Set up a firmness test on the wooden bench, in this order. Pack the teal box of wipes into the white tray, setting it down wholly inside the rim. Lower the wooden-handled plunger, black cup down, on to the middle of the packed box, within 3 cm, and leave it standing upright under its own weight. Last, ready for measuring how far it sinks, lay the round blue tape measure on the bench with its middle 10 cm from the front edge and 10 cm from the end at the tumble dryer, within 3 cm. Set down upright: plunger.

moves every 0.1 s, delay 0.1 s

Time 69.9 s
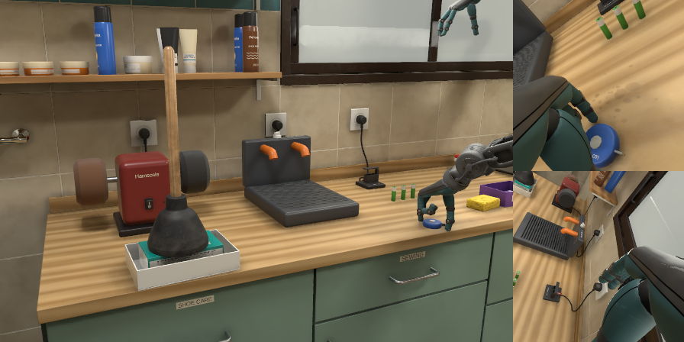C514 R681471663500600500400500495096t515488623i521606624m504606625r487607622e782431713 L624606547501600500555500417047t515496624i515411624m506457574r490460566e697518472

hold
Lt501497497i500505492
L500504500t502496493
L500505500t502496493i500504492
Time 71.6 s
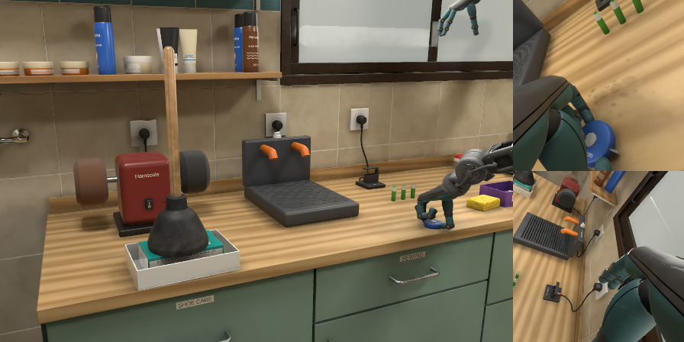C514 R681471663500600500400500495096t515488623i521606624m504606625r487607622e782431713 L624609547500600500555500417027t516483607i516424608m506456570r490460562e697520473

hold
L500500500m500500497r500499497
L501499500
L501497500m500500497r500499498
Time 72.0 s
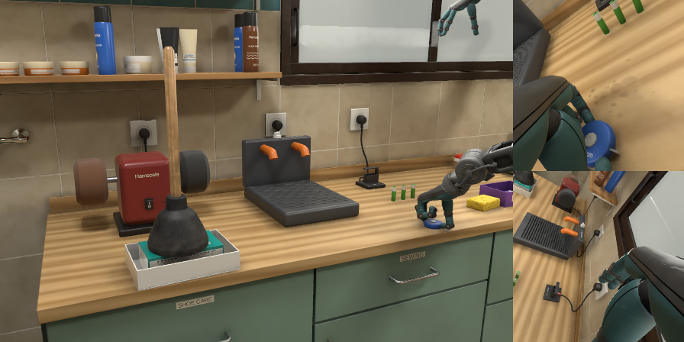C514 R681471663500600500400500495096t515488623i521606624m504606625r487607622e782431713 L624609547500600500555500417027t516483607i516424608m506456566r490459558e697520473

L501495500
L500491500i502510497m500499498r500499498
L500488500
L500487500
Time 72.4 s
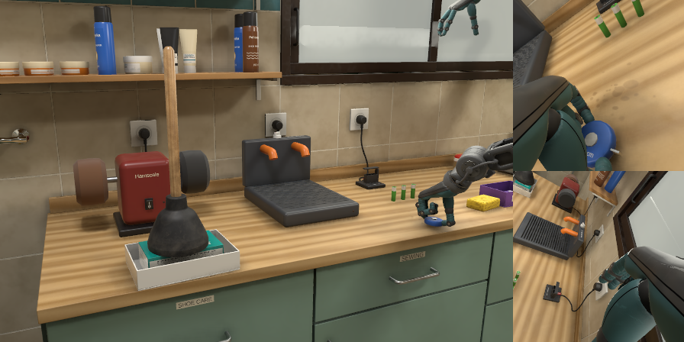C514 R681471663500600500400500495096t515488623i521606624m504606625r487607622e782431713 L624607547500600500555500417028t516482607i516424608m506456564r490458556e697519472

L500490499500498500500
L499491496500495500500
L497490491500491500500
L494486482500489500500
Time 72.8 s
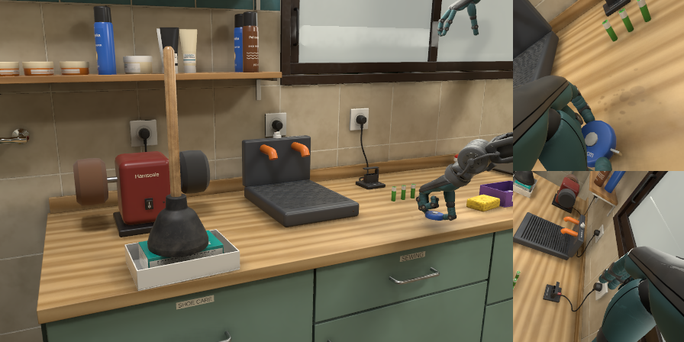C514 R681471663500600500400500495096t515488623i521606624m504606625r487607622e782431713 L624602546500600500559500419028t516482607i517423608m506455563r490458556e698517471

L490480468500487500500
L487476456500486500500
L486476451500487500500
L486477451500489500500
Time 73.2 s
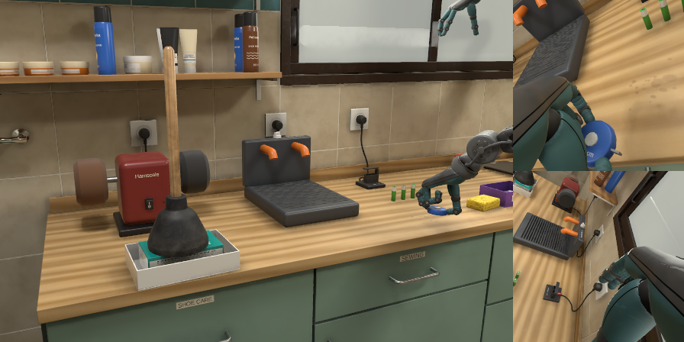C514 R681471663500600500400500495096t515488623i521606624m504606625r487607622e782432713 L620594531500600500573500432028t516482607i517423608m506455563r490458556e703510465

L485478451500491500500
L485478450500492500500
L485478449500493500500
L485478450500493500500
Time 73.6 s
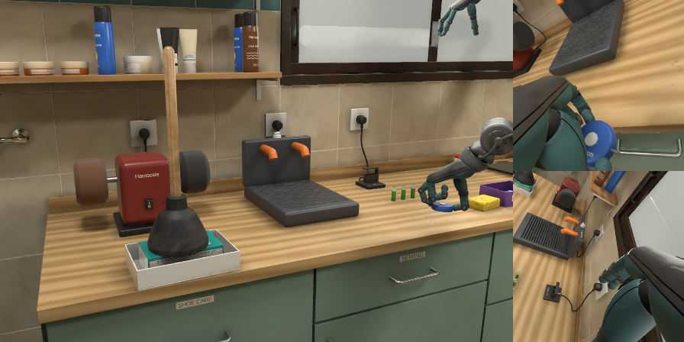C514 R681471663500600500400500495096t515488623i521606624m504606625r487607622e782432713 L614585511500600500581500442028t516482607i517423608m506455563r490458556e708502460

L485479450499493500500
L485479450499493500500
L485479449499494501500
L485479450500494501500
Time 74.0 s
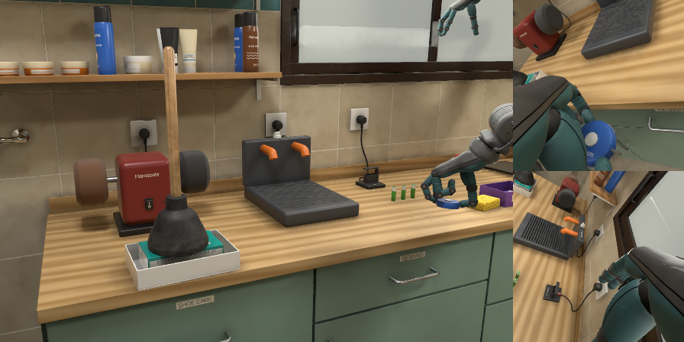C514 R681471663500600500400500495096t515488623i521606624m504606625r487607622e782432713 L608576490500600500587500450028t516482607i517423608m506455563r490458556e711497458

L485480450500494500500
L486481453500495500500
L488484460499496500500
L492489471499497500500
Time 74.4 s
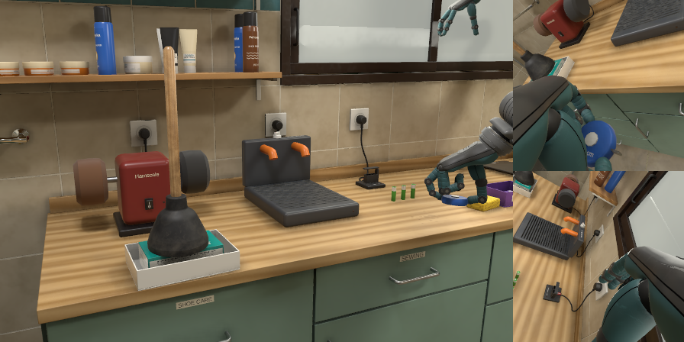C514 R681471663500600500400500495096t515488623i521606624m504606625r487607622e782432713 L602568470500600500590500457028t516482607i517424608m506455563r490458556e710496458

L496494486
hold
hold
hold
hold
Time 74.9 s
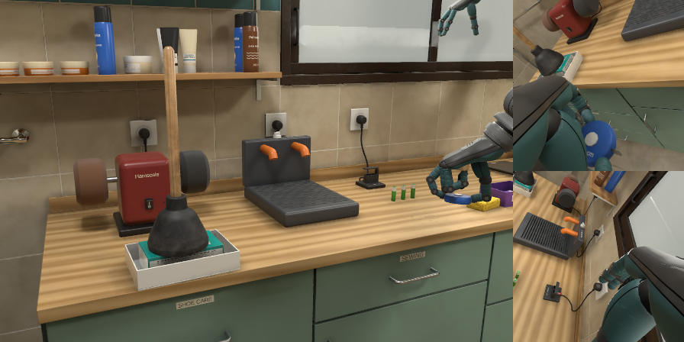C514 R681471663500600500400500495096t515488623i521606624m504606625r487607622e782431713 L601565464500600500591500458028t516482607i517424608m506455563r490458556e709496459

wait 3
B501501500
B504503499
B510506497
B516510494
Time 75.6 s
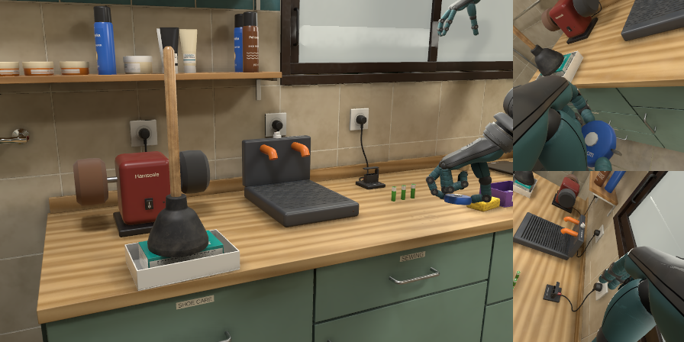C514 R681472663500600500400500495096t515488623i521606624m504606625r487607622e782431713 L600566464500600500591500458028t516482607i517424608m506455563r490458556e708496458

B522515492
B528519491
B534522490
B538525488
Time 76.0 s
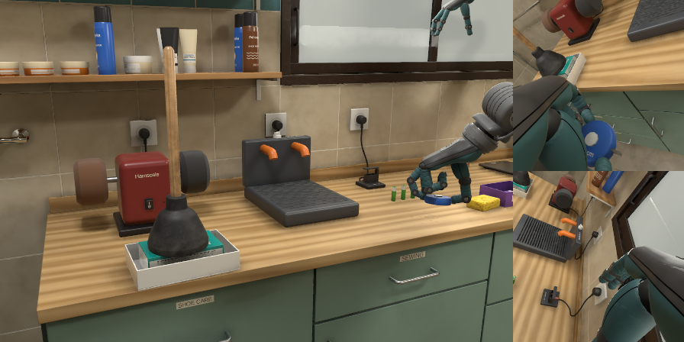C514 R673472661500600500400500497096t515488623i521606624m504606625r487607622e775432709 L588566463500600500590500457028t516482607i517424608m506455563r490458556e696496455

B542529486
B547533484
B551536483
B553538482
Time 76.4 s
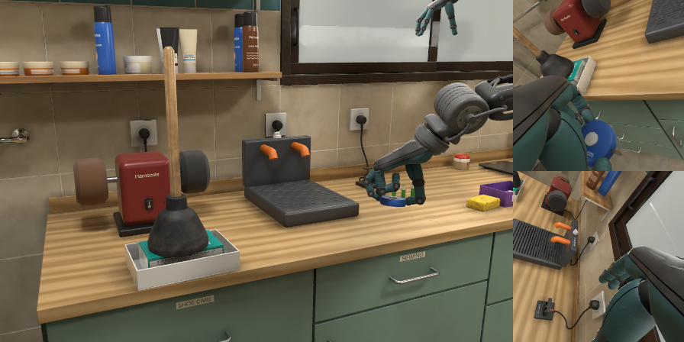C514 R656472656500600500400500501096t515488623i521606624m504606625r487607622e760432700 L564566462500600500588500453028t516482607i517424608m506455563r490458556e672496450

B555541482
B556544481
B558546480
B558547480
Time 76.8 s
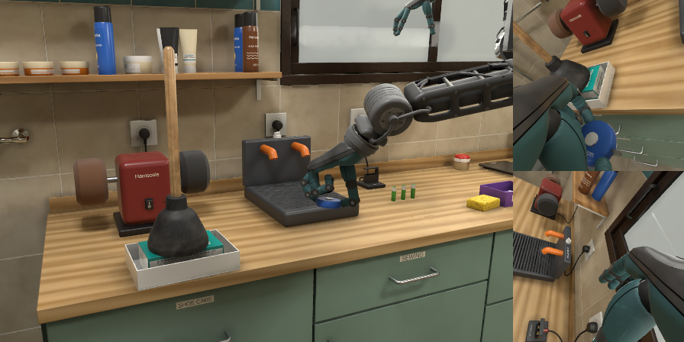C514 R637471650500600500400500506096t515488623i521606624m504606625r487607622e740432687 L536566460500600500586500449028t516482607i517424608m506455563r490458556e639496442

B558548480
B557549480
B556550480
B554550480
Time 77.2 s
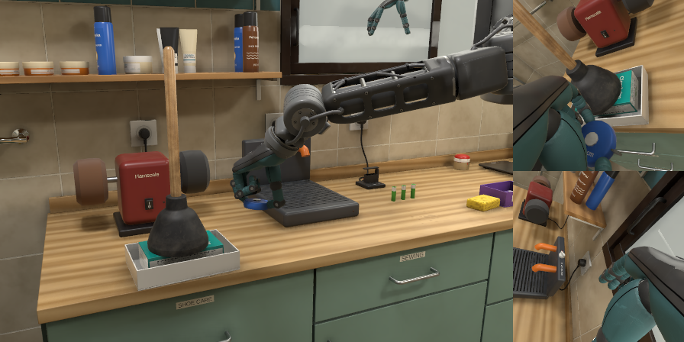C514 R610471641500600500401500512096t515488623i521606624m504606625r487607622e718432673 L496566458500600500582500443028t516482607i517424608m506455563r490458556e602496434

B551548481
B548547482
B545545483
B542542484
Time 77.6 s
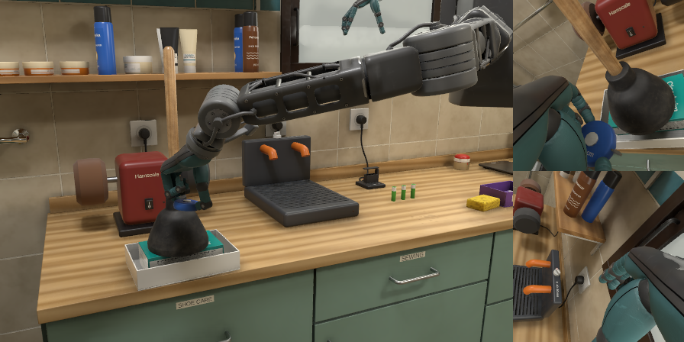C514 R587471633500600500402500518096t515488623i521606624m504606625r487607622e697431659 L464566457500600500579500439028t516482607i517424608m506455563r490458556e568496427

L500500501 B538539485
B533536486
B529532488
B525528490
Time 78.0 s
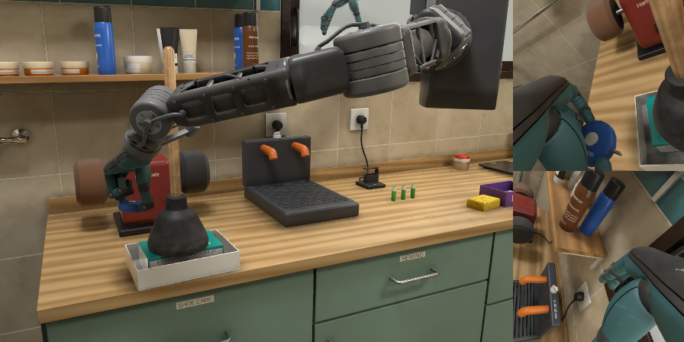C514 R569471626500600500402500522096t515488623i521606624m504606625r487607622e680431648 L438566457500600500576500435028t516482607i517424608m506455563r490458556e541496422

B520523492
B515518494
B510512496
Lt501491498i501510497r500499500 B506507497
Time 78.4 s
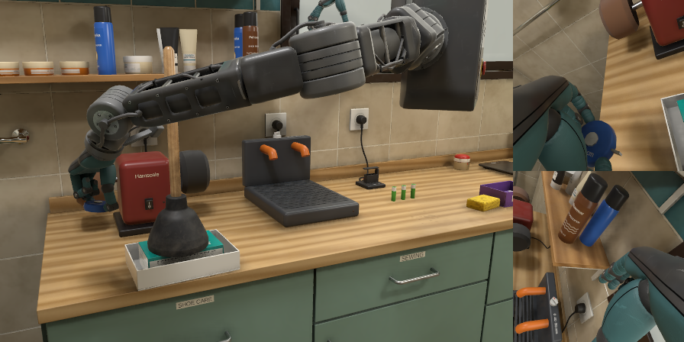C514 R559471623500600500403500524096t515488623i521606624m504606625r487607622e670431641 L424565456500600500575500434028t516482607i517424608m506455563r490458556e526496419

hold
hold
hold
L492506510500498500500
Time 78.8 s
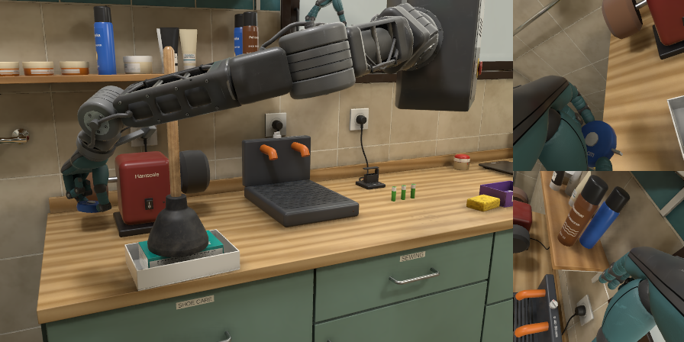C514 R557471622500600500403500525096t515488623i521606624m504606625r487607622e669431640 L422566456500600500574500433028t517483607i516424608m506455563r490457556e523496418

L483513520500496500500
L477525529500495500500
L476535529500494500500
L479545526500493501500
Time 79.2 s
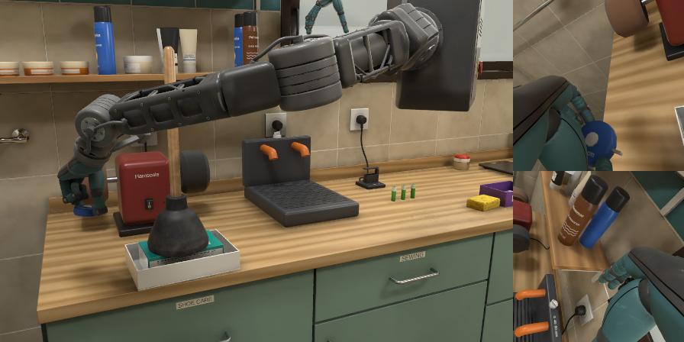C514 R557471622500600500403500525096t515488623i521606624m504606625r487607622e669431640 L417569462500600500577500436028t517483607i516424608m506455563r490457556e518503425

L483550520500493501500
L489555513500493501500
L492554508500494501500
L496546503500496501500
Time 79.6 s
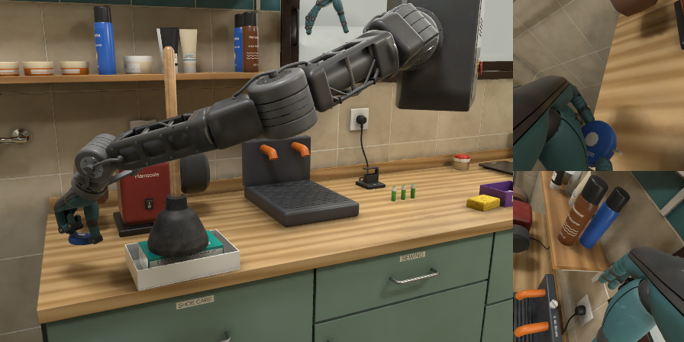C514 R557471622500600500403500525096t515488623i521606624m504606625r487607622e669431640 L409591472500600500583500445028t517483607i516424608m506455563r490457556e511515439

L498534501499497500500
L498522499
L499514499
L499509499500500501500
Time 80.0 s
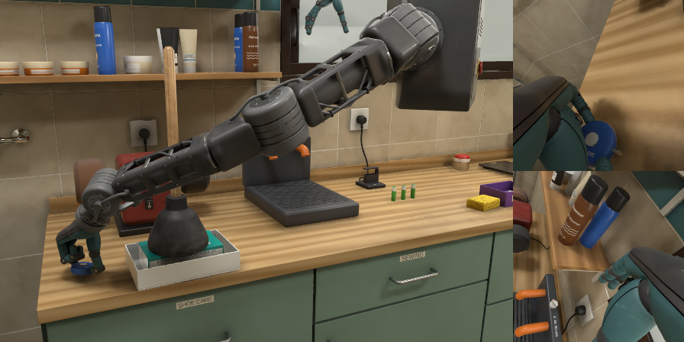C514 R557471622500600500403500525096t515488623i521606624m504606625r487607622e669431640 L408607473501600500586499449028t517483607i516424608m506455563r490457556e509523450

L500506499
L500503501
L500501500
hold
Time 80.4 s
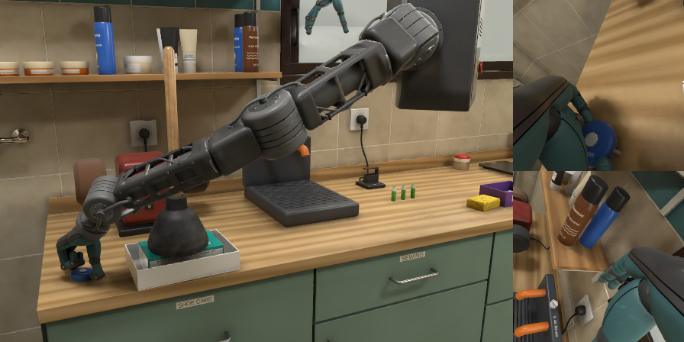C514 R557471622500600500403500525096t515488623i521606624m504606625r487607622e669431640 L408610473500600500586500449028t517483607i516424608m506455563r490457556e509524452

hold
L500500500t500493498i501508498
L500499500t500498499i500503499
L500498500t500501500i500499500
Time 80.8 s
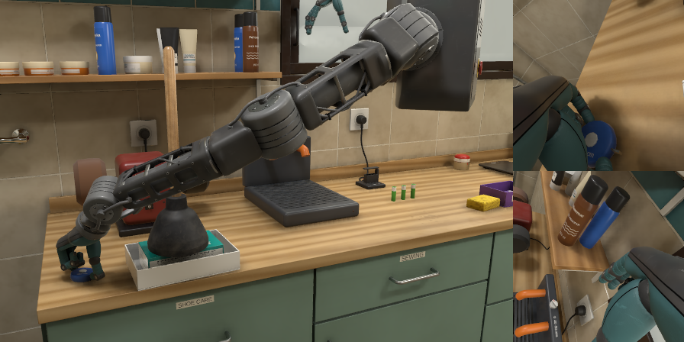C514 R557471622500600500403500525096t515488623i521606624m504606625r487607622e669431640 L408610473500600500586500449028t517483607i516424608m506455563r490457556e509524452

L500497500t499504502i499497502
L500496500t499506505i499495505
L500495500t499509510i500494509m500501505r500502504
L500493500t499506508i500496507m500500506r500503506
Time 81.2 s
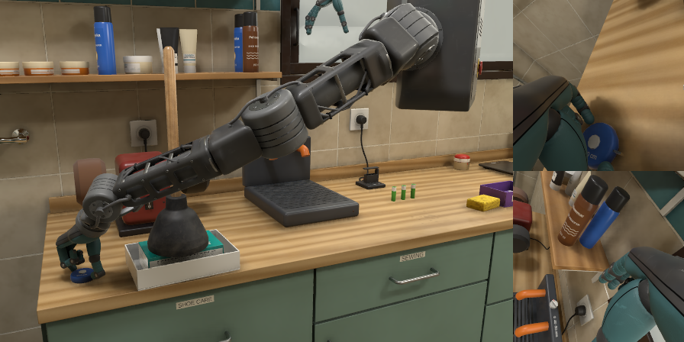C514 R557471622500600500403500525096t515488623i521606624m504606625r487607622e669431640 L408608473500600500586500449035t516488611i515419612m506455563r490457556e509524451

L501491500t499503504i500497504m500500506r500502508e500492490
L501486500m500500506
L500481500r500500504
L502473500m500500503
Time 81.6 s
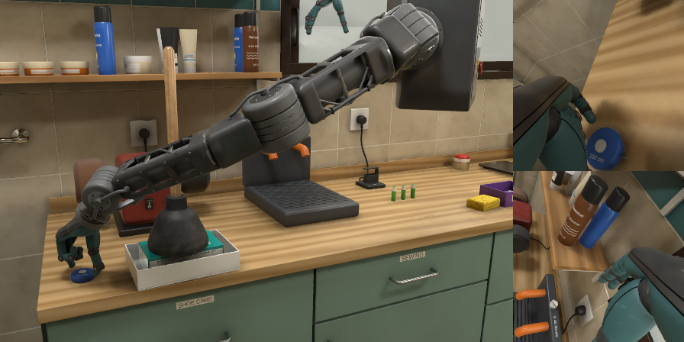C514 R557471622500600500403500525096t515488623i521606624m504606625r487607622e669431640 L408603473500600500586500449041t515492617i515415618m506456572r490459564e509521447

L505467498
L509465495m500500501r500500501
L512467493501500499500
L516469492
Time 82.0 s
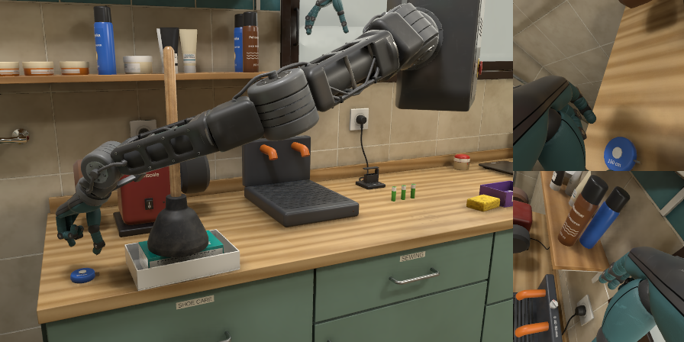C514 R557471622500600500403500525096t515488623i521606624m504606625r487607622e669431640 L410590471499600499586500449041t515492617i515415618m506456574r490460566e512514437

L518471490
L518476490
L516483491
L509491495
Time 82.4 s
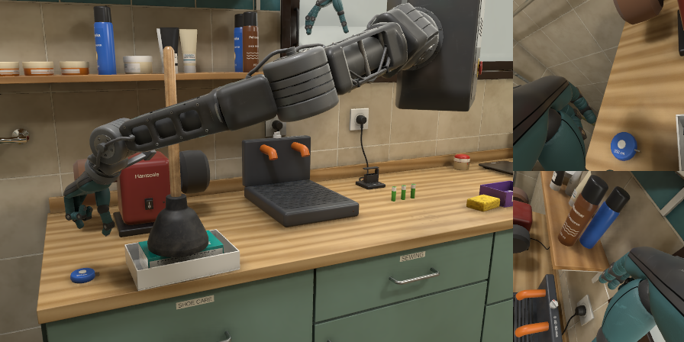C514 R557471622500600500403500525096t515488623i521606624m504606625r487607622e669431640 L417579467500600500586500449041t515492617i515415618m506456574r490460566e518505426

L503496498
hold
L500500500
hold
